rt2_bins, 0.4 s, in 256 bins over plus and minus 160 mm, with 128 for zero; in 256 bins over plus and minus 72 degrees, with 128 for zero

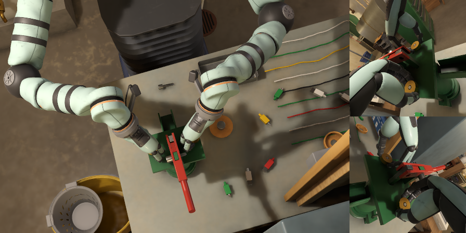R 571 -103 218, 0 -1 -100, 86 51 -1, 22, tips 13 22 105, 20 56 105, 5 57 105. L 570 8 216, 0 1 -100, -62 79 0, 21, tips 12 -23 104, 20 -56 104, 5 -57 104. Base. Camera 879 -21 1303, -33 0 -94, 26 96 -9

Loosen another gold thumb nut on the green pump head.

0 129 128 127 129 128 213 233 128 133 127 128 126 128 128 125 128 128 128 128 128 128 213 239 128 131 129 128 126 129 128 127 129 128 128 128
